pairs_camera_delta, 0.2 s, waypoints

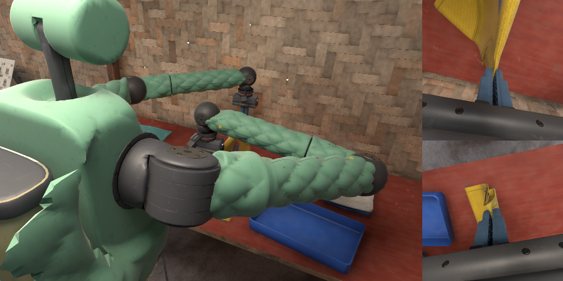R -14 96 1145, 0 87 49, -92 -19 34, 3. L 157 -102 1495, 0 87 49, -92 -19 34, 4. Base. Camera 1644, 0 -87 -49

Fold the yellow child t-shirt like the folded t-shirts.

R: position x=-8 y=+4 z=+5 rotation rx=-0.3 ry=+0.4 rz=-0.7 grip=-3 | L: position x=-7 y=+5 z=+5 rotation rx=-0.3 ry=+0.4 rz=-0.7 grip=-2 | base forward=+0 left=+0 turn_left=+0.0
